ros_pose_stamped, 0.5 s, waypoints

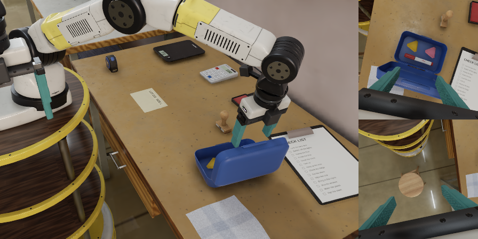R 510 47 389, 0 0 -100, 0 100 0, 110. L 584 572 197, -24 5 -97, 8 100 3, 86. Camera 1099 67 776, -70 39 -60, 48 88 1
right_pose: {position: {x: 0.5103, y: 0.0472, z: 0.3891}, orientation: {x: 0.000, y: -1.000, z: 0.001, w: 0.001}}
right_gripper: {position: 0.1100}
left_pose: {position: {x: 0.5838, y: 0.5719, z: 0.1975}, orientation: {x: -0.037, y: -0.991, z: -0.019, w: 0.124}}
left_gripper: {position: 0.0861}

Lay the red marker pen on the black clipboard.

right_pose: {position: {x: 0.5107, y: 0.0476, z: 0.3889}, orientation: {x: 0.000, y: -1.000, z: 0.001, w: 0.001}}
left_pose: {position: {x: 0.5459, y: 0.5789, z: 0.1514}, orientation: {x: 0.273, y: -0.959, z: -0.079, w: -0.024}}
left_gripper: {position: 0.0320}
